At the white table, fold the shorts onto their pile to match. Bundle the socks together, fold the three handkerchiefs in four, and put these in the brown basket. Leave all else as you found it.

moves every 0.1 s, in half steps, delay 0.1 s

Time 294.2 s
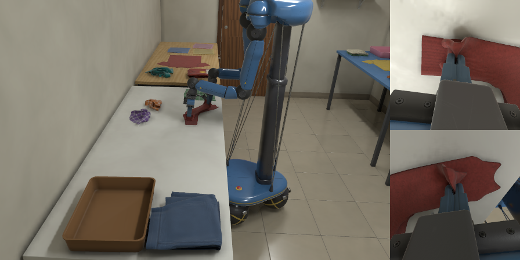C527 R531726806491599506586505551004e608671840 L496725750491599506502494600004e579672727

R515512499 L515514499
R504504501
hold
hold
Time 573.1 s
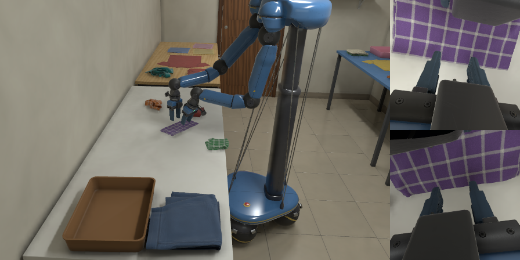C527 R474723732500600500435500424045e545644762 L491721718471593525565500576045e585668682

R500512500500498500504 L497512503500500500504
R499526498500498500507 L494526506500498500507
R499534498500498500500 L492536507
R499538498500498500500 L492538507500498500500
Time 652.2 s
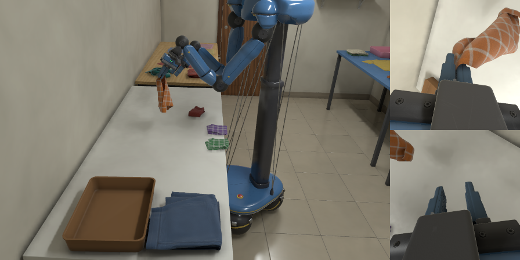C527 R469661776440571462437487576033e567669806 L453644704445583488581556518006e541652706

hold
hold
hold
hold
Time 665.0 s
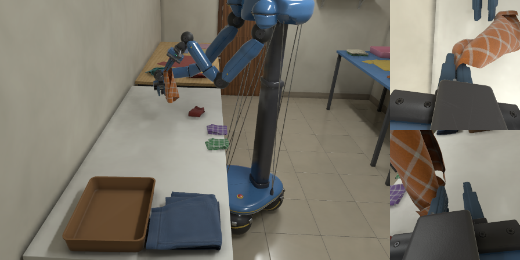C527 R452689754518524405402500481027e519653808 L459644742444583503583556495006e544652720

L502500499
hold
hold
hold
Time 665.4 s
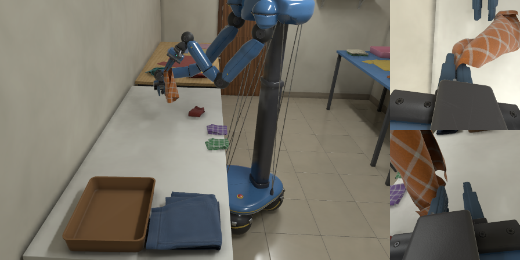C527 R452689754518524405402500482027e519653808 L459644742444583503583556495006e545652720

L502500499
R500498500 L502500499
hold
hold
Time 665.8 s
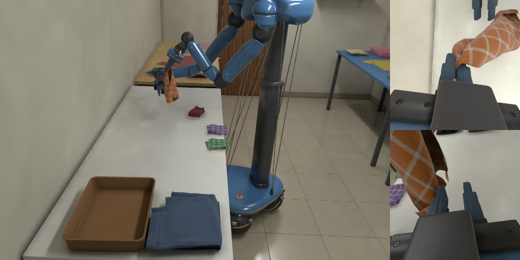C527 R452689754518524405402500482027e519653808 L460644742444583503583556495006e545652720

hold
hold
hold
hold
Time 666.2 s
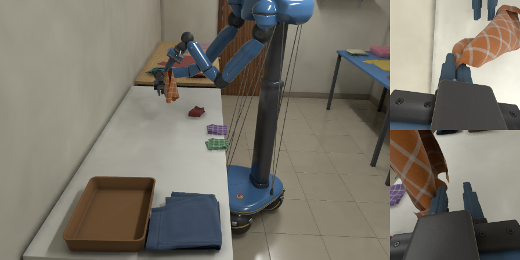C527 R452689754518524405402500482027e519653808 L459644742444583503583556495006e545652720

hold
hold
hold
hold
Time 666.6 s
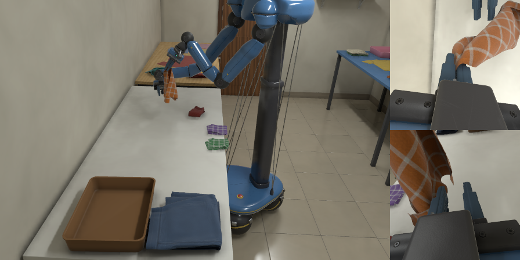C527 R452689754518524405402500482027e519653808 L460644742444583503583556495006e545652720

hold
hold
hold
hold
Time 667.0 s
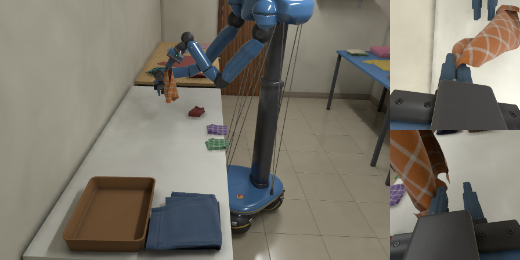C527 R452689754518524405402500482027e519653808 L460644742444583503583556495006e545652720

hold
hold
hold
hold
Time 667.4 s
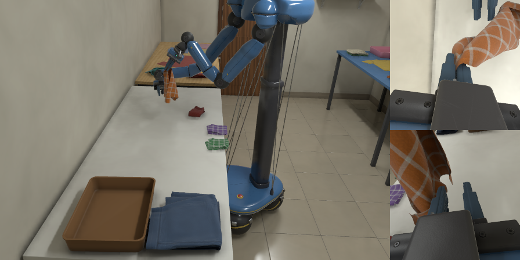C527 R452689754518524405402500482027e519653808 L460644742444583503583556495006e545652720

hold
hold
hold
hold
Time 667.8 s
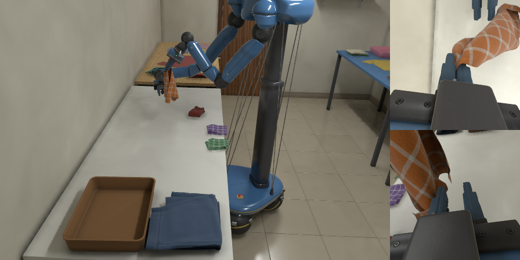C527 R452689754518524405402500482027e519653808 L460644742444583503583556495006e545652720

hold
hold
hold
hold
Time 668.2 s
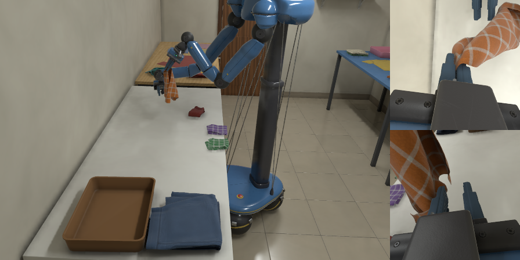C527 R452689754518524405402500482027e519653808 L460644742444583503583556495006e545652720

hold
hold
hold
hold
hold
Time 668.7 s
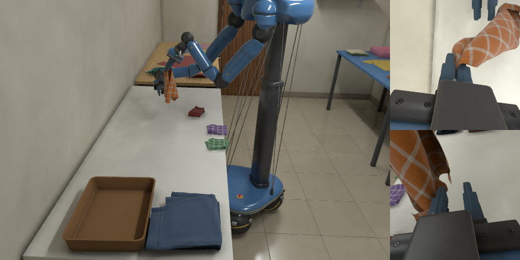C527 R452689754518524405402500482027e519653808 L460644742444583503583556495006e545652720

hold
hold
hold
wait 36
R501502491
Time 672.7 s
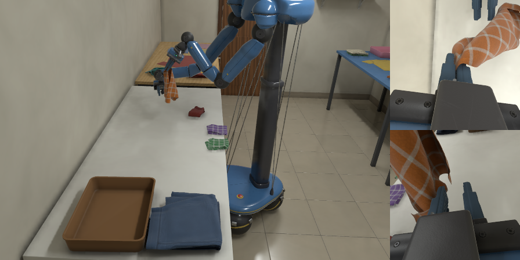C527 R452689754518524405402500482027e519653808 L460644742444583503583556495006e545652720

R500504481
R498506475
R499506473
R502508470
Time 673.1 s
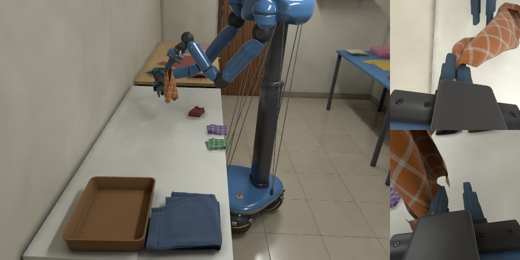C527 R452690750518524405402500482027e518652807 L460644742444583503583556495006e545652720

R502508470
R504508469
R506508468
R507508470
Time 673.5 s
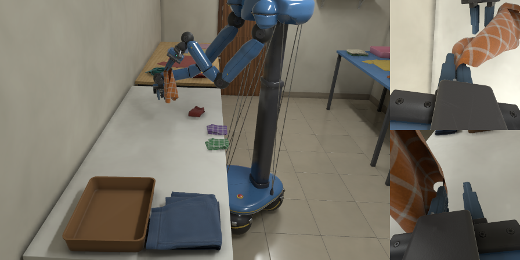C527 R453692743518524405402500482027e518652804 L460644742444583503583556495006e545652720

R506508475
R505508477
R506508479
hold
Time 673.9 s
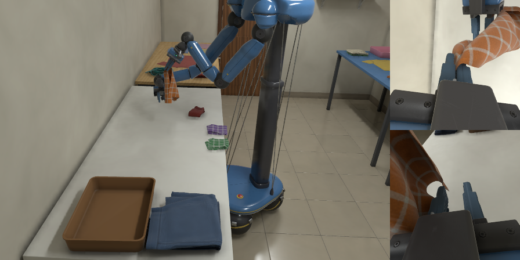C527 R454694737518524405402500482027e518652801 L460644742444583503583556495006e545652720

R501500497
hold
hold
hold
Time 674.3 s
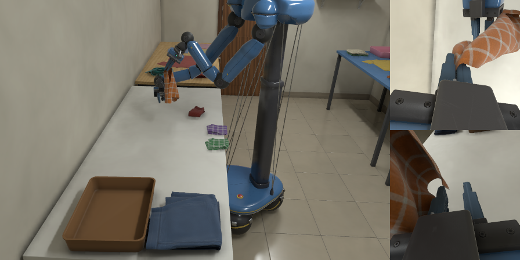C527 R454694736518524405402500482027e518652801 L460644742444583503583556495006e545652720

hold
hold
hold
hold
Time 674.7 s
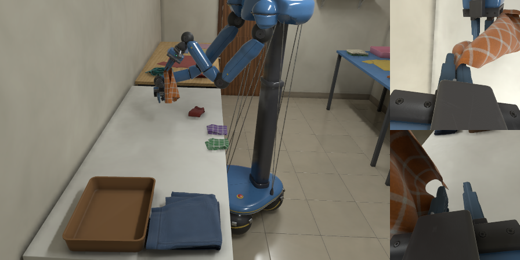C527 R454694736518525405402500482027e518652801 L460644742444583503583556495006e545652720

hold
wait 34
R500498506 L500500500500506500500
R498496513 L500500500500514500500
R495494516 L501498497500518500500
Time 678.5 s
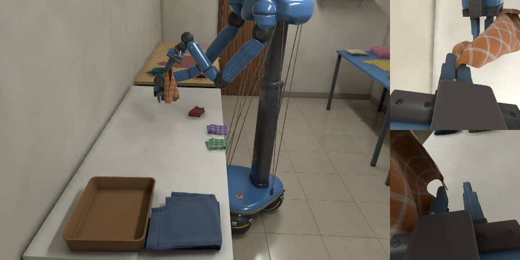C527 R454694737518524405402500482027e518652801 L459644742444583505583556492006e545652720

R495494516 L501498497500520500500
R496494518 L499500498500522500500
R494494521 L499500498500524500500
R493492523 L501498497500526500500
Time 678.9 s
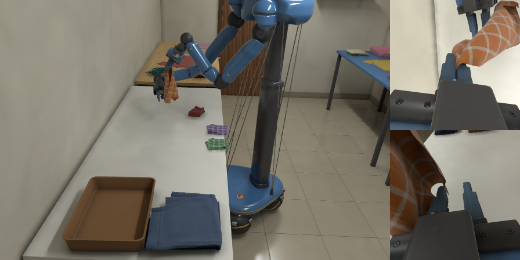C527 R453692741518524405402500482027e518652803 L459644742446583514580556479006e544653717

R495492523 L501498497501524502500
R494494521 L501500497500522500500
R496494518 L502500499500522500500
R495494516 L500498500500518500500
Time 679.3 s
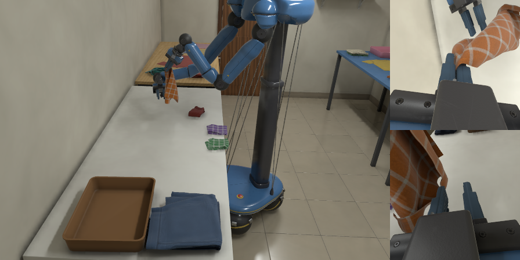C527 R451691746518525405402500482027e517652805 L460644741449583523575556465006e544653714

R496496514 L502498499500516500500
hold
hold
L500500500
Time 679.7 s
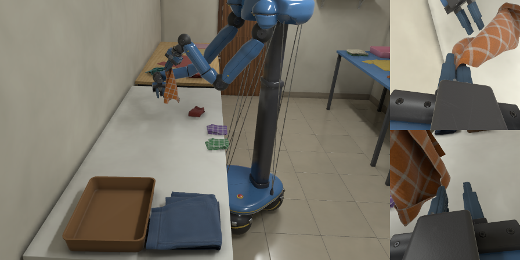C527 R451691749518525405402500482027e516651806 L460644741452583528571556458006e543653713

hold
hold
hold
hold
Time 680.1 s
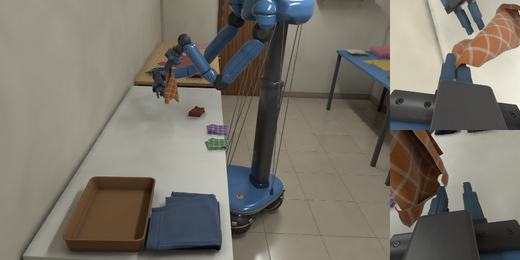C527 R451690749518525405402500482027e516651806 L460644741451583528572556458006e543653713

hold
hold
hold
hold
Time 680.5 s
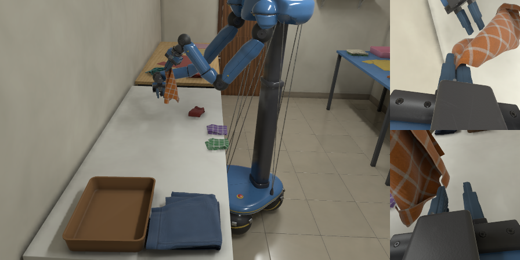C527 R451691749518524405402500482027e516651806 L460644741451583528572556458006e543653713

hold
hold
hold
hold
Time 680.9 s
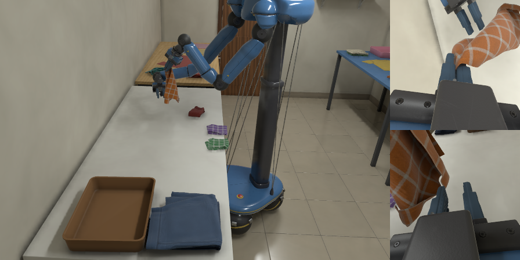C527 R451691749518524405402500482027e516651806 L460644741451583528572556458006e543653713

hold
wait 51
R507500496
R516502490
R519504487
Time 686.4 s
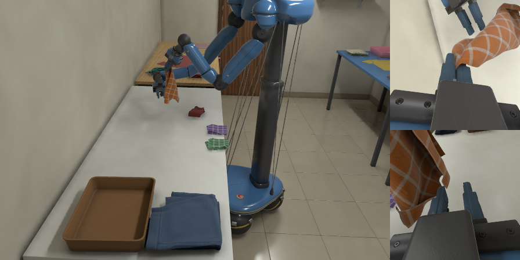C527 R452691748518525405402500482027e517651806 L459644741452583528572556458006e543653713

R518502485
R516504480
R511506475
R507508472
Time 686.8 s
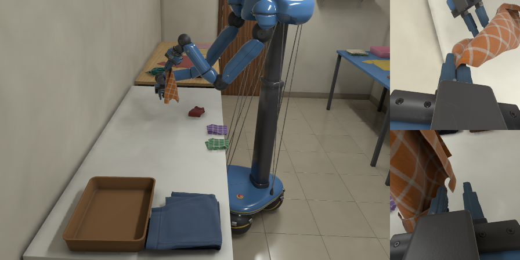C527 R455692744518525405402500482027e521654804 L460644741451583528572556458006e543653713

R505508471
R504508473
R504506475
R504504480
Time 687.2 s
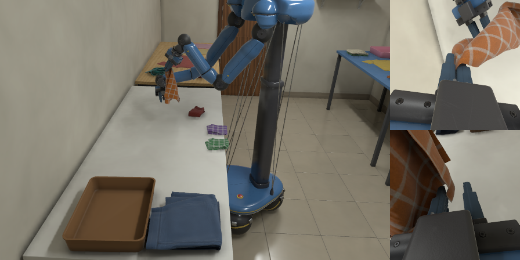C527 R456694738518524405402500482027e521655802 L460644741451583528572556458006e543653713

R500504483
R501502489
hold
hold
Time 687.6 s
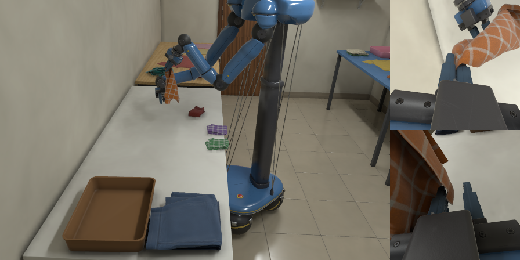C527 R457694735518524405402500482027e521654800 L460644741451583528572556458006e543653713

hold
hold
hold
hold
hold
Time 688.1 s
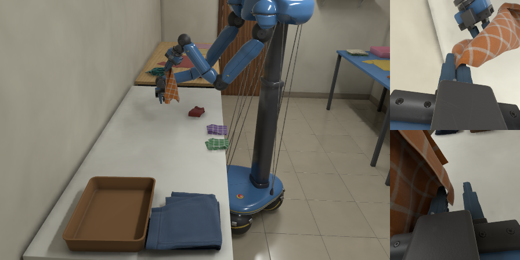C527 R457694735518524405402500482027e521654800 L460644741451583528572556458006e543653713

hold
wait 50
R502500499500500500494
R504500499500500500487
hold
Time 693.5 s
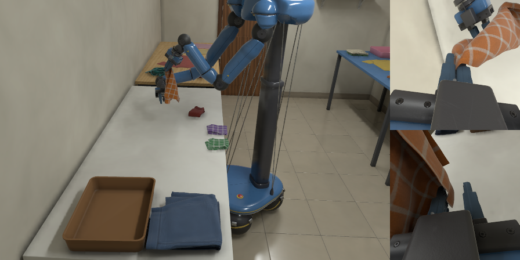C527 R457694735518524405402500482027e521654800 L460644741451583528572556458006e543653713

R504500499500500500481
hold
R504500499500500500488
hold
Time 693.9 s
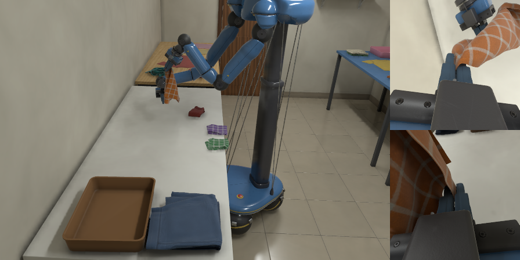C527 R457695734518525405402500482007e522655800 L460644741451583528572556458006e543653713

hold
R502498499
hold
hold
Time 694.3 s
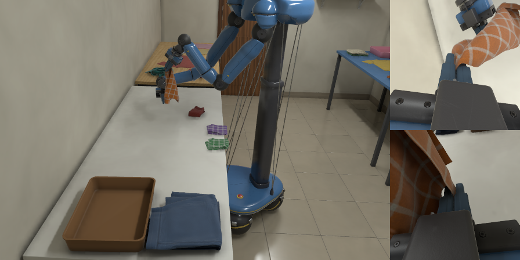C527 R458695734518525405402500482006e523655800 L460644741451583528572556458006e543653713

hold
hold
hold
hold
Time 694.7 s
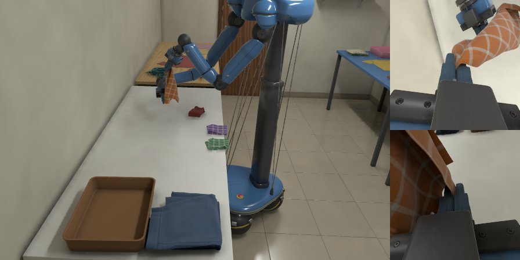C527 R458695734518525405402500482006e523655800 L460644741451583528572556458006e543653713

hold
hold
R498492507508500504500 L501502489500494500500
R494486515515500507500 L501504478500488500500
R495484516520500510500 L502506474500486500500
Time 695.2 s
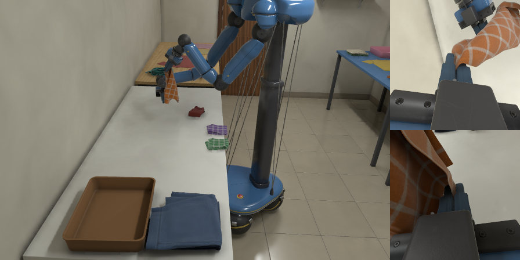C527 R457693735517529406402499482006e523656801 L459645740451583526573556461006e543653712

R495482516520502510500 L501506472500486500500
R495480516520502510500 L500506470500484500500
R493480517522500509500 L500506470500484500500
R492478520525500511500 L500506468500482500500
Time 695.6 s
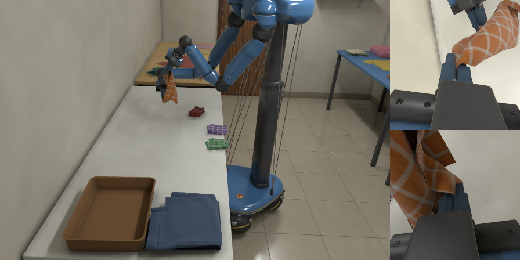C527 R456689739513545411402494482006e527658801 L460646734448583521577556469006e545654711

R491476522525500512500 L499508466500480500500
R491474522526500514500 L501510466500480500500
R492472520528502514500 L502510463500480500500
R493472517528504514500 L502512461500478500500
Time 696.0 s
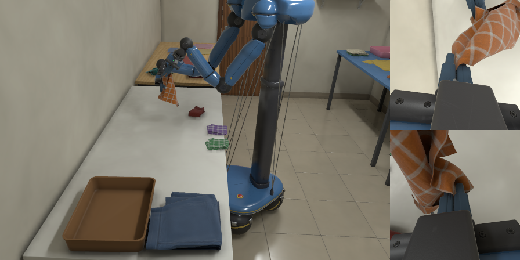C527 R454684744508562422403488481006e528658801 L460648726446583513581556481006e547656709

R494470513529504516500 L502514461500478500500
R496470508527504518500 L503516461498480501500
R497468503527506518500 L504516463498482501500
R498468501525508519500 L505518465500482500500
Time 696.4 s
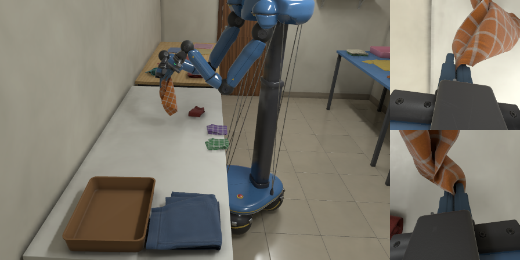C527 R453678747496578437404480481006e528658799 L460652717444583504583556494006e550658707

R498468501525508517500 L505518465500482500500
R499470503525508517500 L505520466500484500500
R498472501523506518500 L504518469500484500500
R500474500520506516500 L502518470500486500500
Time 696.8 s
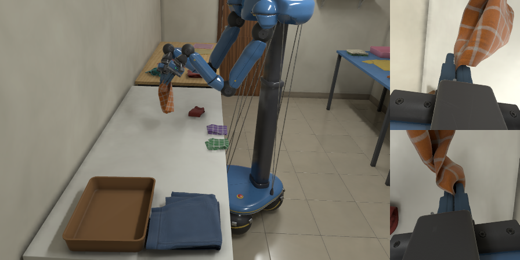C527 R452671747481587454406470482006e530658795 L461656710444583497583556505006e553659706

R500474500520506514500 L503516472500486500500
R499474503519506513500 L504514473500488500500
R498476501519504513500 L504514475500488500500
R500476500517504513500 L505514477500488500500
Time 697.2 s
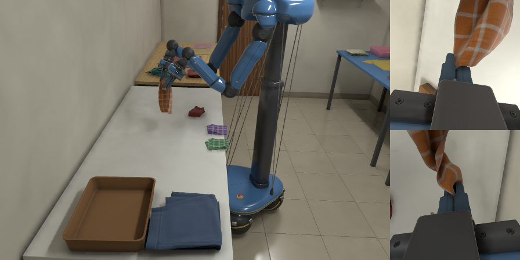C527 R452665747470590468409463481006e530658791 L461659704445583491582556513006e556661704

R498478501517504511500 L504512480500490500500
R500486500 L502506489500494500500
R500496500503502501500
L500500500
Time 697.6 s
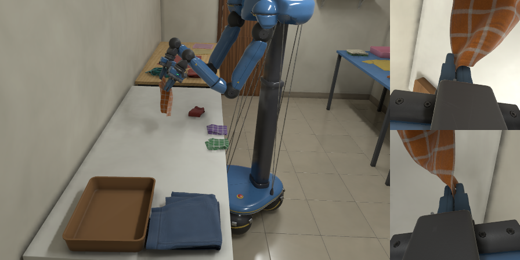C527 R452661747464591478411459480006e530657788 L462662700445583488581556518006e558661703

hold
hold
hold
L500498500
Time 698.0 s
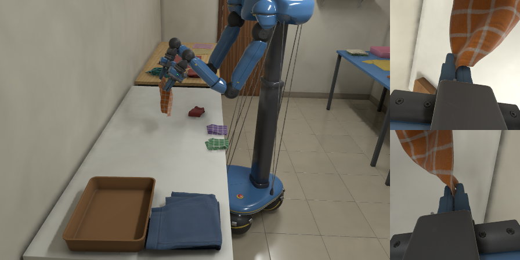C527 R451661747464590478411459480006e530657787 L462662700445583488581556518006e558661703

hold
L501498502
hold
hold
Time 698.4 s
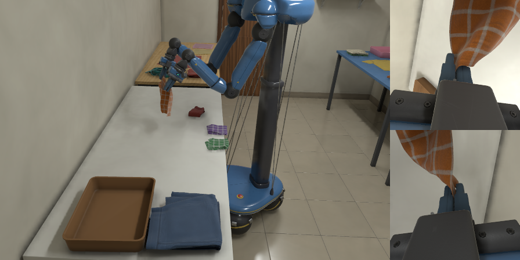C527 R452661747464590478411459480006e530657788 L462662700445583488581556518006e558661703

hold
hold
hold
hold
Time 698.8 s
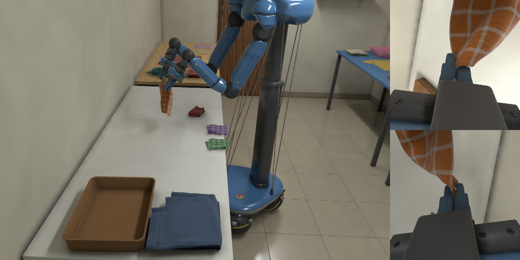C527 R452661747464590478411459480006e530657788 L462662700445583488581556518006e558661703

hold
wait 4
R519502494501500502500 L516500492
R536502488499500504500 L535502484501500502500
R545502484498500505500 L546502480
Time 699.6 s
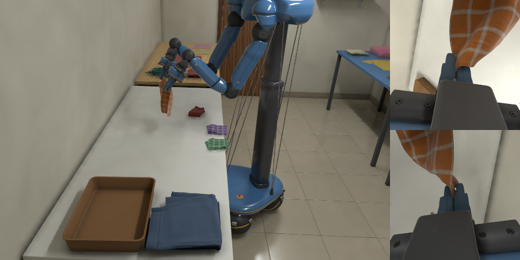C527 R453662747463590478411459480006e531658787 L463662700445583488581556518006e559662703

R551502483499500504500 L552502478499500503500
R555502481499500504500 L555504477
R556504479498500505500 L559504476499500503500
R558506478498500505500 L561504473499498503500
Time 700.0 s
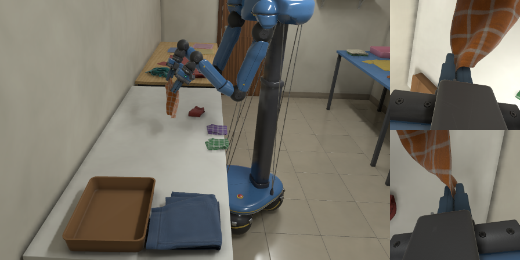C527 R464662743460589477413455481006e540661788 L474662695444582488580558518006e569665702

R562504477500500506500 L562504472499498503500
R562504479500498506500 L562504472499500503500
R559504480498498505500 L561504475499500504500
R554504479498500505500 L555504477
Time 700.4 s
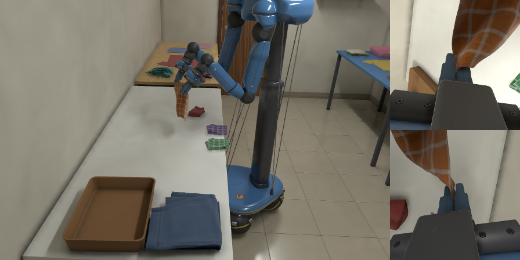C527 R477663738456587476415451480006e550665790 L488663689442580487578560518006e583668701

R549504481499500504500 L550504479
R544504485499500504500 L544504481498500501500
R538502487 L537504483499500503500
R523500492499500503500 L522502490
